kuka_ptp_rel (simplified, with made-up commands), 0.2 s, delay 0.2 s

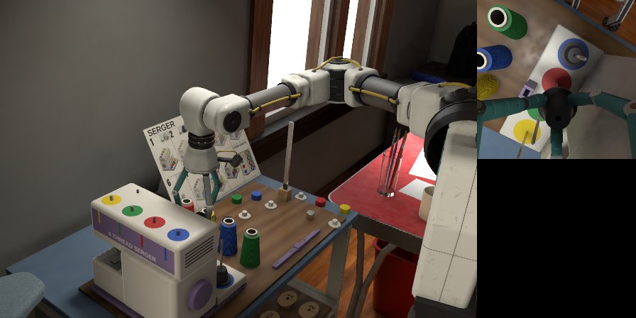R joints 83 44 -90 110 84 -87 -10, 554 -160 971, -1 0 -100, 24 97 0, 30, tips 0 -19 199, 18 11 199, -21 12 199. Torso joints 431. Base. Camera 67 786 1668, 35 -83 -44, -91 -41 4

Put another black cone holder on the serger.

PTP_REL {A1 -3.55, A2 -0.82, A3 -1.52, A4 -1.91, A5 -3.59, A6 3.07, A7 -0.38}
GRIP(15.0)
